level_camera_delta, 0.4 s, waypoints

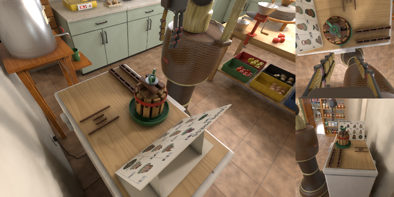R 102 299 619, 0 100 0, -58 0 81, 63. Base. Camera 674, 4 73 68, 100 -6 0

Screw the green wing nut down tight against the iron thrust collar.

done
